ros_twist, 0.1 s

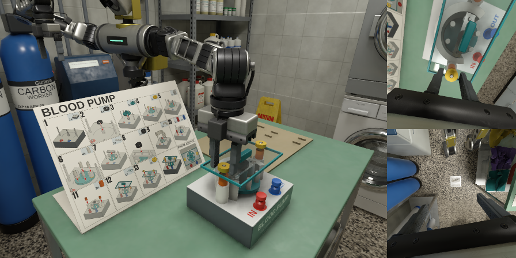R 295 -171 314, 0 0 -100, 0 100 0, 110. L 426 647 162, 0 1 -100, 10 99 1, 36. Base. Camera 841 825 440, -78 -48 -40, -53 85 1

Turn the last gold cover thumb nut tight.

right_twist: {linear: {x: 0.000, y: 0.000, z: 0.000}, angular: {x: 0.00, y: 0.00, z: 0.00}}
right_gripper: {position: 0.110}
left_twist: {linear: {x: -0.001, y: 0.000, z: 0.004}, angular: {x: -0.07, y: -0.03, z: 1.94}}
left_gripper: {position: 0.036}
cmd_vel: {linear: {x: 0.000, y: 0.000}, angular: {z: 0.00}}
